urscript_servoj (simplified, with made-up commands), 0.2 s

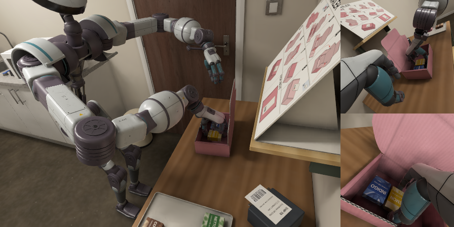R joints 96 28 -97 103 36 -71 83, 717 45 867, 0 1 -100, 100 9 0, 46, tips 21 11 153, 21 99 155, 9 56 78. L joints 84 77 -70 114 100 -37 -24, 656 296 1024, 17 -19 -97, -61 75 -25, 36, tips 21 -30 153, 30 -87 155, 5 -86 154. Torso joints 493. Base. Camera 937 -716 1576, -42 70 -58, 90 40 -16
right: servoj([1.6760, 0.4846, -1.6956, 1.7996, 0.6293, -1.2377, 1.4452])
right: rq_move(156)
right: set_thumb([0.021, 0.011, 0.153])
right: set_index([0.021, 0.099, 0.155])
right: set_middle([0.009, 0.056, 0.078])
left: servoj([1.4647, 1.3360, -1.2245, 1.9813, 1.7470, -0.6413, -0.4275])
left: rq_move(178)
left: set_thumb([0.021, -0.030, 0.153])
left: set_index([0.030, -0.087, 0.155])
left: set_middle([0.005, -0.086, 0.154])
set_torso([0.493])
set_base([0.000, 0.000, 0.0000])

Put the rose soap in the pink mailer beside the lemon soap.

right: servoj([1.6810, 0.4864, -1.6915, 1.8052, 0.6357, -1.2434, 1.4426])
right: rq_move(161)
right: set_thumb([0.021, 0.014, 0.153])
right: set_index([0.021, 0.101, 0.155])
right: set_middle([0.009, 0.055, 0.086])
left: rq_move(177)
left: set_thumb([0.021, -0.029, 0.153])
